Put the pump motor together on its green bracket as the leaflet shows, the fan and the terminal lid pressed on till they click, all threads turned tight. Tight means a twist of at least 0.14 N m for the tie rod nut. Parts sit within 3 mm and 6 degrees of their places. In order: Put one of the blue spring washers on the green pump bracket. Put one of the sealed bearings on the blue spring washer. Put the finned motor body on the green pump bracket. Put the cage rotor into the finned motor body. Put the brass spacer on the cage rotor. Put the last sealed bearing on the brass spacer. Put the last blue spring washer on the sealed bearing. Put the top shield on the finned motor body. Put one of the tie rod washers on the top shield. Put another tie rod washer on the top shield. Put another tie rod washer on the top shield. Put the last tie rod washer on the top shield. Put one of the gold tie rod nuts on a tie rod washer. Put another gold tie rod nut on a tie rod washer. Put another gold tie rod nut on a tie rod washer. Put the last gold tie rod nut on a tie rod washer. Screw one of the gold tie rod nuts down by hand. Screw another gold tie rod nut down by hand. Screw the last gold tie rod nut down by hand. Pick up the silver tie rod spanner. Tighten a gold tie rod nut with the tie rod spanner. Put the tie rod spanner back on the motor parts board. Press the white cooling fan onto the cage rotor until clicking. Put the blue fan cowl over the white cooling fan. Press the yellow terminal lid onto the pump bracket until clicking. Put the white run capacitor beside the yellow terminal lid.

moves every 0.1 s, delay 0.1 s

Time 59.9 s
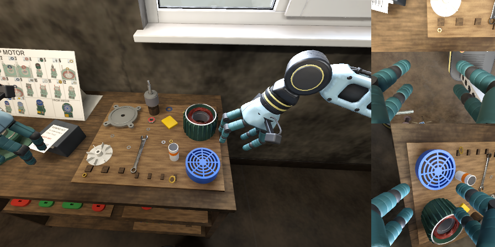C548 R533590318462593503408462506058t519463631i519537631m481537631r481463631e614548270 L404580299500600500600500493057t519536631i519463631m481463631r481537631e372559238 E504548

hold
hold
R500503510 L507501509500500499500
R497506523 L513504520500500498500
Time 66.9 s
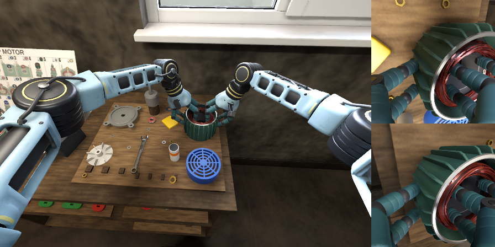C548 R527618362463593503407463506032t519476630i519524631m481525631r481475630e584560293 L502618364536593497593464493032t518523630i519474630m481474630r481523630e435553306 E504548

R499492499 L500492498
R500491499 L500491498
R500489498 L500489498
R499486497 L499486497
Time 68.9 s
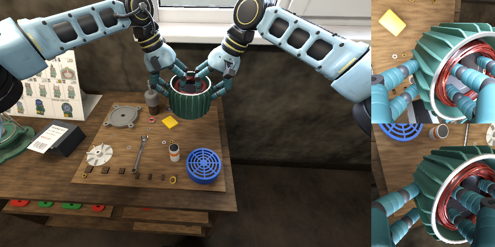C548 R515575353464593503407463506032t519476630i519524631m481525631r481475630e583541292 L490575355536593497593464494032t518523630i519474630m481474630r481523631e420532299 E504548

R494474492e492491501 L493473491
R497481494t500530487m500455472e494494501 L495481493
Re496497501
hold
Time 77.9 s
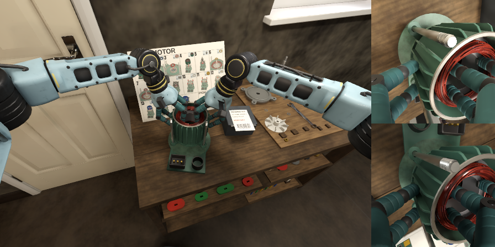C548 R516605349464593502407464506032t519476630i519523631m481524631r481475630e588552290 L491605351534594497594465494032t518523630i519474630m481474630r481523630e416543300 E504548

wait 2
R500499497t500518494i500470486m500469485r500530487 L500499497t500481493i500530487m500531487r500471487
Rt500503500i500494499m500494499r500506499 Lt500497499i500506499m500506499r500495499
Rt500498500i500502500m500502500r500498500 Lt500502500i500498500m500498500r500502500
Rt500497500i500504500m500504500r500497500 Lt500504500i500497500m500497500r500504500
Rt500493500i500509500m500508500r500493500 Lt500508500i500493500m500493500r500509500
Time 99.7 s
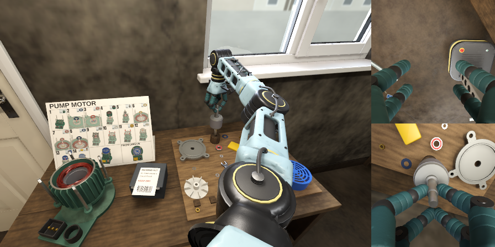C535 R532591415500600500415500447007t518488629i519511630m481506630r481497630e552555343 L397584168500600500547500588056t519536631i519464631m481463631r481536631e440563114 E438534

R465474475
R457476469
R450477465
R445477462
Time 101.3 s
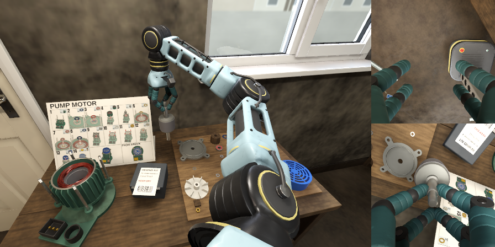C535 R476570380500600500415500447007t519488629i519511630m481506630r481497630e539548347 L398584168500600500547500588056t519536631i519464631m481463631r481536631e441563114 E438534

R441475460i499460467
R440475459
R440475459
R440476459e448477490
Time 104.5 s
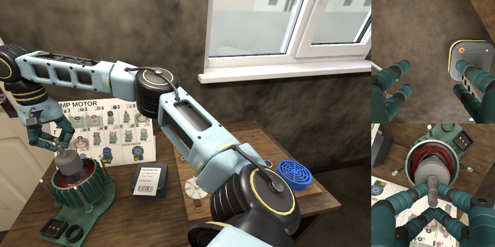C535 R409579337500600500415500448007t520488629i519511630m481506630r481497630e484537333 L398584168500600500547500588056t519536631i519464631m481463631r481536631e442563114 E438534

R502516499e501507502
R502511499e501506501
R502506499e500504500
Re499502499
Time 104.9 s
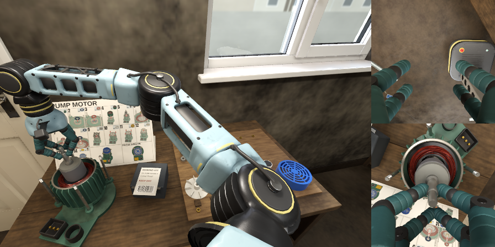C535 R409585337500600500415500448007t520488629i519511630m481506630r481497630e485540335 L398584168500600500547500588056t519536631i519464631m481463631r481536631e442563114 E438534

hold
hold
hold
hold
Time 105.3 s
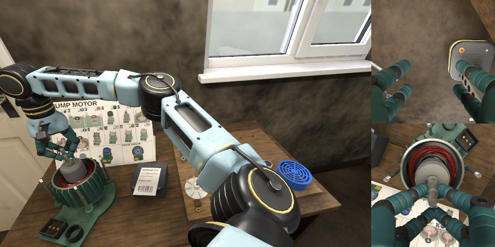C535 R409587337500600500415500448007t520488629i519511630m481506630r481497630e486540335 L398584168500600500547500588056t519536631i519464631m481463631r481536631e442563114 E438534

hold
R503495499
hold
hold
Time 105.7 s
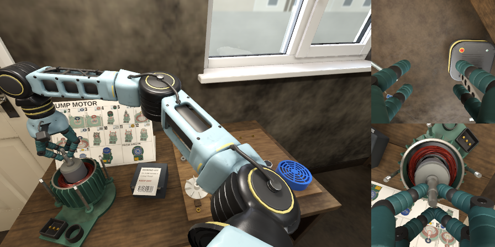C535 R409587337500600500415500448007t520488629i519511630m481506630r481497630e486540335 L398584168500600500547500588056t519536631i519464631m481463631r481536631e442563114 E438534

hold
hold
R502496499
hold
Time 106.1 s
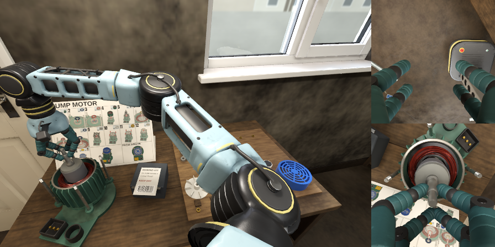C535 R409586337500600500415500448007t520488629i519511630m481506630r481497630e486540336 L398584168500600500547500588056t519536631i519464631m481463631r481536631e442563114 E438534

R501497499
R501497499
R501497499
R501497499
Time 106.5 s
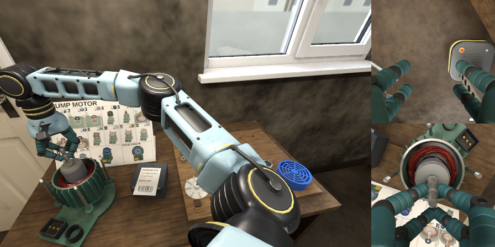C535 R409587337500600500415500448007t520488629i519511630m481506630r481497630e486541335 L398584168500600500547500588056t519536631i519464631m481463631r481536631e442563114 E438534

hold
R502497499
R502497499
R502498499
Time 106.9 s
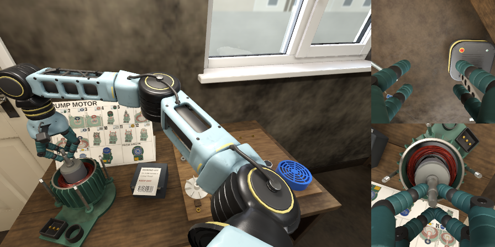C535 R409587337500600500415500448007t520488629i519511630m481506630r481497630e485541335 L398584168500600500547500588056t519536631i519464631m481463631r481536631e442563114 E438534

hold
R502498499
hold
R502498499
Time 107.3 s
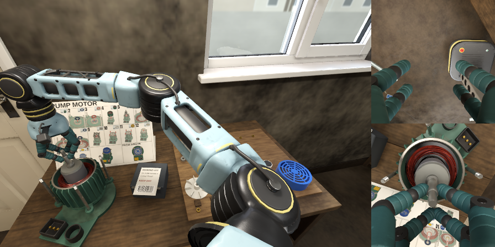C535 R409588337500600500415500448007t520488629i519511630m481506630r481497630e485541336 L398584168500600500547500588056t519536631i519464631m481463631r481536631e442563114 E438534

R502498499
R503499499
R503499499
hold
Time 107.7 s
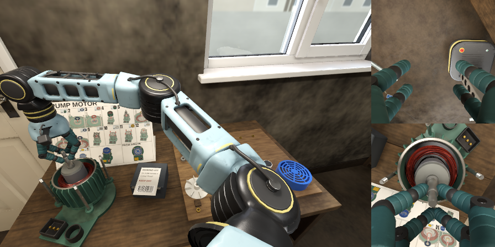C535 R409589337500600500415500448007t520488629i519511630m481506630r481497630e485542336 L398584168500600500547500588056t519536631i519464631m481463631r481536631e442563114 E438534

hold
hold
Rt499527484i501460466
hold
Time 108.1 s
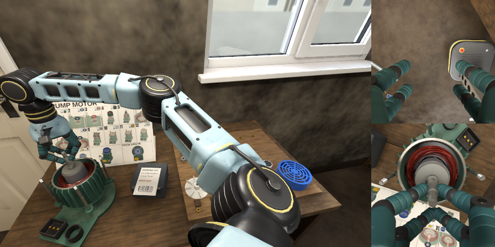C535 R409590337500600500415500448007t520488629i519511630m481506630r481497630e486542336 L398584168500600500547500588056t519536631i519464631m481463631r481536631e442563114 E438534

hold
R503499499
R503504499
R504510499
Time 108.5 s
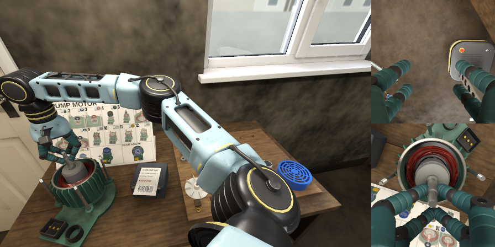C535 R409590337500600500415500448007t519488629i519511630m481506630r481497630e486542336 L398584168500600500547500588056t519536631i519464631m481463631r481536631e442563114 E438534

R503513499
R503515499
R503515499
R503512499
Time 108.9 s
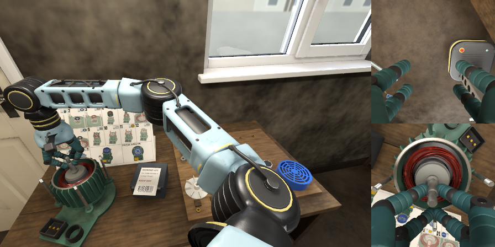C535 R409595337500600500415500447007t519488629i519511630m481506630r481497630e486544337 L398584168500600500547500588056t519536631i519464631m481463631r481536631e442563114 E438534

R502508499e499502499
R502503499e498499498
hold
hold
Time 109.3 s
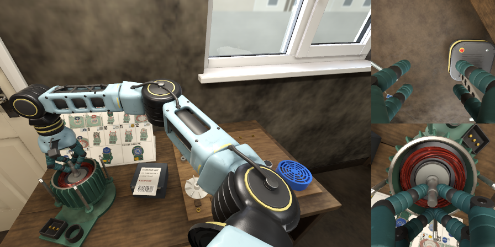C535 R409600337500600500415500448007t519488629i519511630m481506630r481497630e487545337 L398584168500600500547500588056t519536631i519464631m481463631r481536631e442563114 E438534

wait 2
R502499499500500500500t500514494i501476487m500477486r500524485
Rt500499500i500500501m500499500r500499500
Rt500498500i500502500m500502500r500498500
Rt500497500i500504500m500504500r500496500
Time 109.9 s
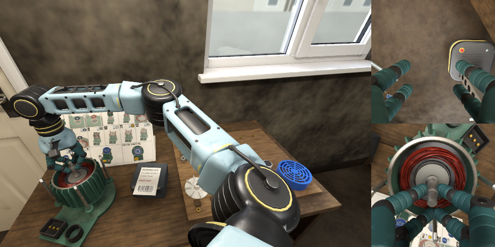C535 R409600337500600500415500448008t519487630i519511630m481506630r481496630e487545337 L398584168500600500547500588056t519536631i519464631m481463631r481536631e441563114 E438534

Rt500490500i500510499m500514500r500486500
Rt500488500i500510500r500484500
Rt500493501i500507500m500511500
Rt500500501r500493500
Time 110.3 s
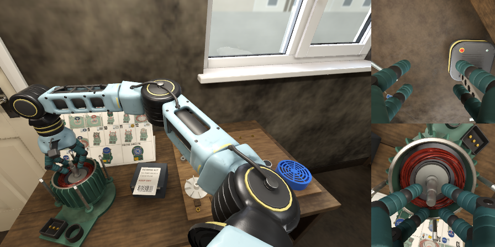C535 R409600337500600500415500448027t519477630i519520630m481517631r481484631e486545338 L398584169500600500547500588056t519536631i519464631m481463631r481536631e441563115 E438534

hold
Rr500498500
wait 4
R501500501
hold
hold
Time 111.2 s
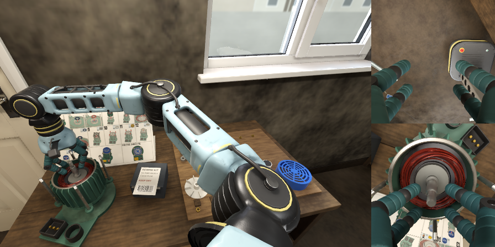C535 R409600337500600500415500448030t519477631i519523631m481523631r481477631e486545338 L398584169500600500547500588056t519536631i519464631m481463631r481536631e441563115 E438534

R501500501
hold
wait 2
R502485500
R503471501
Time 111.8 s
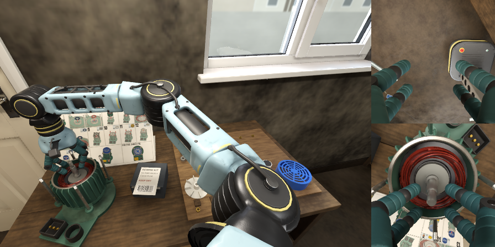C535 R409600337500600500415500448030t519477631i519523631m481523631r481477631e486545338 L398584169500600500547500588056t519536631i519464631m481463631r481536631e441563115 E438534

R511462503
R521463505
R537471509
R551481513
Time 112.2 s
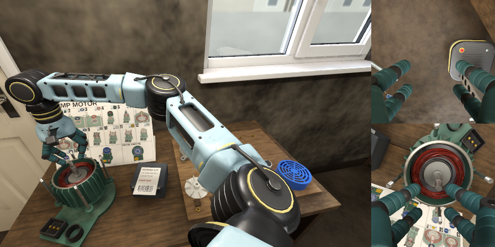C535 R413589338500600500415500448030t519477631i519523631m481523631r481477631e488542338 L398584169500600500547500588056t519536631i519464631m481463631r481536631e441563115 E438534

R563494517e557499524
R569503518
R572509519
R573512518
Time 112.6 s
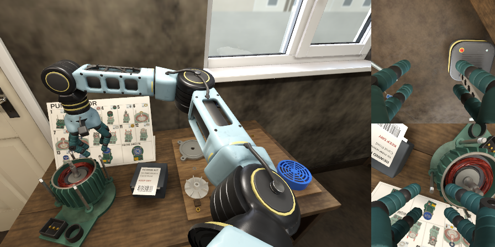C535 R431587344499600501415500448030t519477631i519523631m481523631r481477631e505541346 L398584169500600500547500588056t519536631i519464631m481463631r481536631e441563115 E438534

R573513518
R573514518
R573514518
R573513518
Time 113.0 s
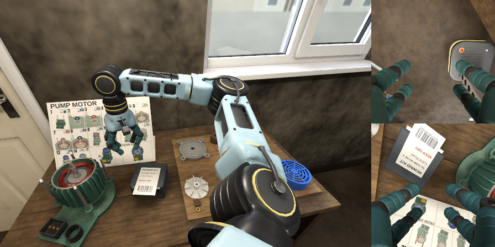C535 R454591350499600500415499448030t519477631i519523631m481523631r481477631e527547349 L398584169500600500547500588056t519536631i519464631m481463631r481536631e441563115 E438534

R573513518
R573513518
R573514518
R572514518
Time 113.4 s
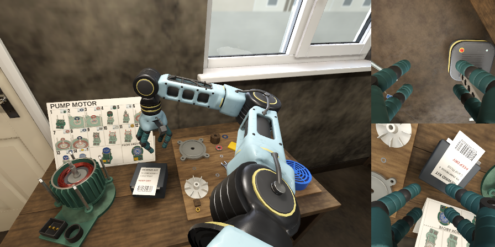C535 R476595356499600500415499448030t519477631i519523631m481523631r481477631e548555346 L397584169500600500547500588056t519536631i519464631m481463631r481536631e440563115 E438534

R569513517e547526469
R561512515
R543508509
R524505504
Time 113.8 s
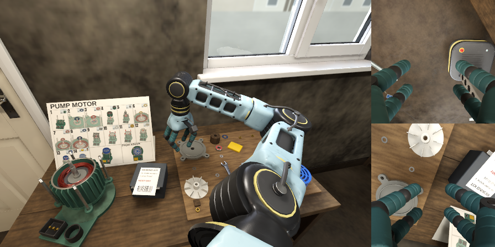C535 R497599362499600500415499448030t519477631i519523631m481523631r481477631e565564336 L397584169500600500547500588056t519536631i519464631m481463631r481536631e440563115 E438534

hold
R504501500
hold
hold
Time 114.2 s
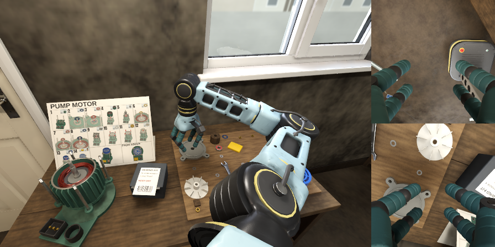C535 R501600362500600500415500448030t519477631i519523631m481523631r481477631e568566333 L397584169500600500547500588056t519536631i519464631m481463631r481536631e440563115 E438534

hold
Rt500494502i500506502m500506502r500494502
Rt500480504i500520504m500520504r500480504
Rt500466502i500534502m500534502r500466502
Rt500467498i500536498m500536498r500464498
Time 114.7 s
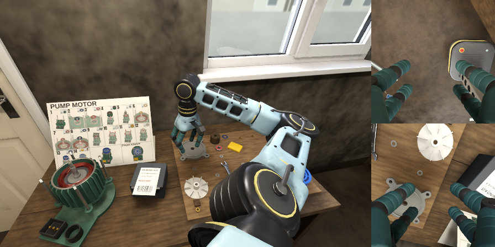C535 R501600362500600500415500448055t519464635i519534634m481534634r481465634e568566333 L397584169500600500547500588056t519536631i519464631m481463631r481536631e440563115 E438534

Rt500477496m500526496
Ri500514497
hold
hold
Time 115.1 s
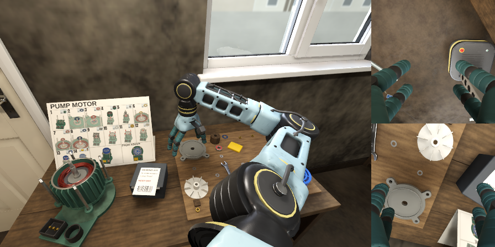C535 R501600362500600500415500448112t519435632i519565631m481565631r481436632e568566333 L397584169500600500547500588056t519536631i519464631m481463631r481536631e440563115 E438534

Rt500505500i500494500m500494500r500505500
Rt500512500i500488500m500488500r500511500
R500499500i500488500m500488500r500511500
Rt500510499i500489499m500489499r500510499
Rt500510500i500489500m500489500r500510500
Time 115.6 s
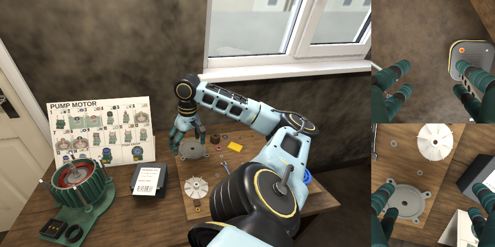C535 R501600362500600500415500448099t519443632i519558632m481558631r481442632e568566333 L397584169500600500547500588056t519536631i519464631m481463631r481536631e440563115 E438534

Rt500511495i500489495m500488494r500510497
Rt500512489i500488489m500487488r500511492
Rt500517483i500483483m500483483r500513486
Rt500514485i500485484m500486485r500516483
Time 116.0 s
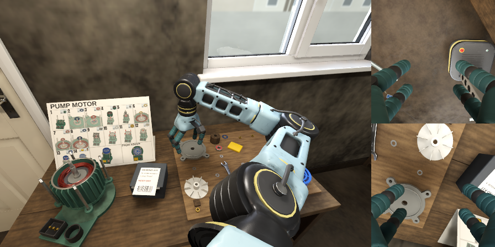C535 R501600362500600500415500448068t519459626i519542627m481541626r481456629e568566333 L397584169500600500547500588056t519536631i519464631m481463631r481536631e440563115 E438534

Rt501510489i500489488m500490489r500513486
Rt501508494i500491493m500492493r500509490
Rt500505497i500492496m500493496r500508494
Ri500497498m500497498r500504497
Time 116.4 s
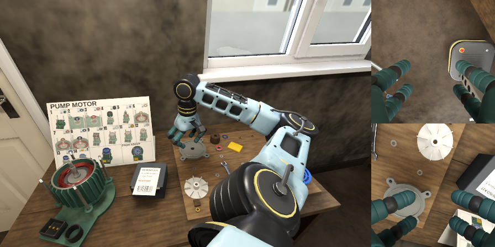C535 R501600362500600500415500448035t519475610i519526611m481526611r481473612e568566333 L397584169500600500547500588056t519536631i519464631m481463631r481536631e440563115 E438534

Rt500503500i500497499m500497499r500503499
Rt500502499i500498499m500498499r500501499
Rt500504498i500492497m500493497r500506497
Rt500502499i500497499m500497499r500503499
Rt500500501i500501501m500500501r500501501
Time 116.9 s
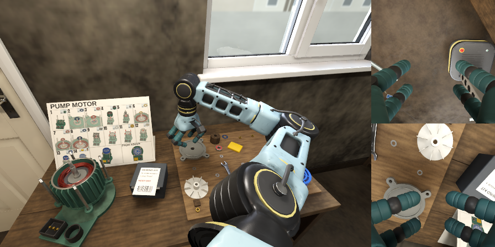C535 R501600362500600500415500448026t519479609i519521609m481521609r481477609e568566333 L397584169500600500547500588056t519536631i519464631m481463631r481536631e440563115 E438534

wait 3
Rm500501500
hold
hold
B501503498
B503513494
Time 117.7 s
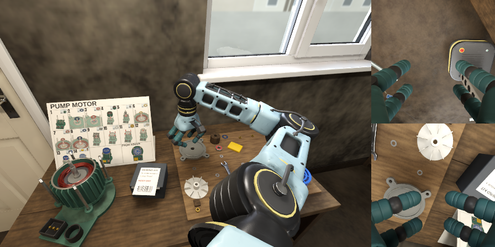C535 R501600362500600500415500448025t519480609i519520609m481521609r481479609e568566333 L397584169500600500547500588056t519536631i519464631m481463631r481536631e440563115 E438534

R500499498 B506526487
B510539481
B512549476
B514556473
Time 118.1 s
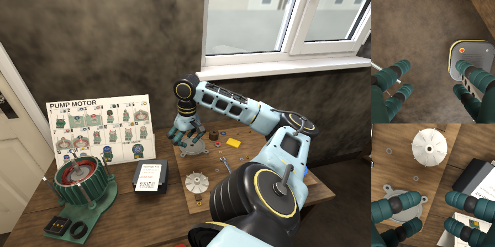C535 R500600362500600500415500448025t519480609i519520609m481521609r481479609e566566329 L397584168500600500547500588056t519536631i519464631m481463631r481536631e437563112 E438534

B515559471
B515558471
B514553473
B512545477
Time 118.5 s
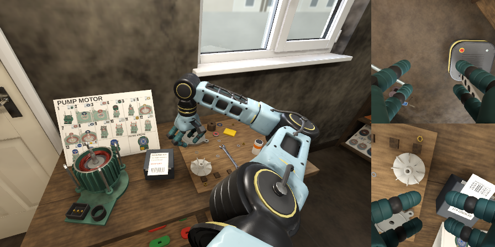C534 R501600362500600500415500448025t519480609i519520609m481521609r481479609e568566334 L397585169500600500547500588056t519536631i519464631m481463631r481536631e440563115 E438534

B509535483
B505522490
R503501502
hold
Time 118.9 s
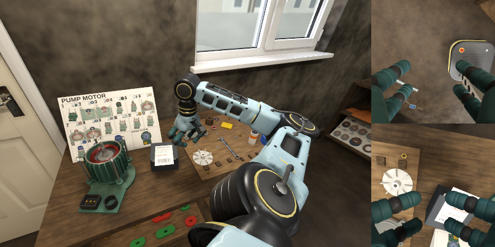C534 R501600363501600500415501448025t519480609i519520609m481521609r481479609e569566334 L398585169500600500547499588056t519536631i519464631m481463631r481536631e441563116 E438534

hold
hold
hold
hold
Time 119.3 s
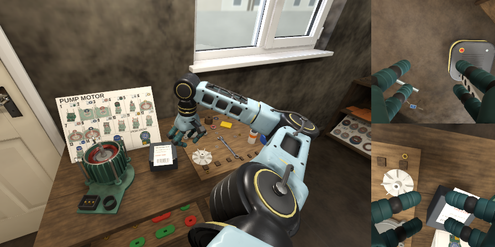C535 R500600362500600500415500448025t519480609i519520609m481521609r481479609e567566333 L397584169500600500547500588056t519536631i519464631m481463631r481536631e440563114 E438534

hold
hold
R511503503500512500500e507497494
R521507505500526500500e516496486
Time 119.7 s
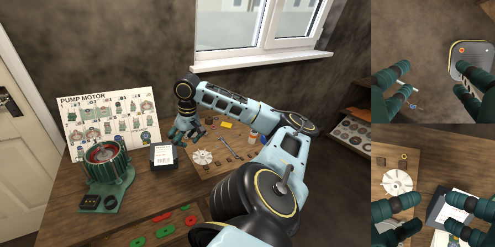C535 R501600362500600500415500448025t519480609i519520609m481521609r481479609e568566333 L397584169500600500547500588056t519536631i519464631m481463631r481536631e440563115 E438534

R535511508500541500500e523495478
R544513511500552500500e524499474
R549515512500559500500e525495471
R551516513500562500500e525495469
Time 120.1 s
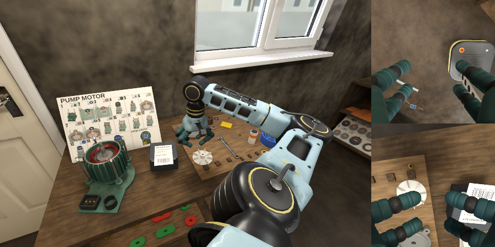C535 R509603365500600500402500482025t519480609i519520609m481521609r481479609e574565328 L397585169500600500547500588056t519536631i519464631m481463631r481536631e440563115 E438534

R552516513500563499500e522497470
R552516514500564499500e518500473
R552516514500564499500e515503475
R552517513500564499500e514504475
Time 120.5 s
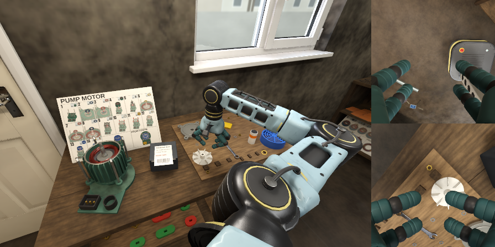C535 R523608369500600499409500541025t519480609i519520609m481521609r481479609e581564318 L397585169500600500547500588056t519536631i519464631m481463631r481536631e440563115 E438534

R552517513501563500500e511504478
R552517513501563500500e509506480
R552517513500563499500e507507483
R552517513500564499500
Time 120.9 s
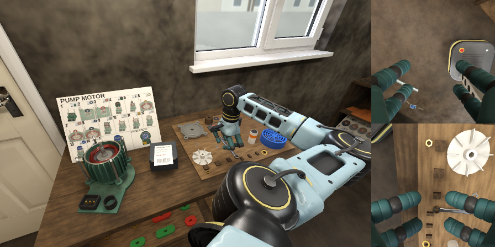C535 R541614374499600499465500594025t519480609i519520609m481521609r481479609e585565311 L397584169500600500547500588056t519536631i519464631m481463631r481536631e440563115 E438534

R552517513500564499500
R552517513500563499500
R552517513501563499500e501508495
R552516513501563499500
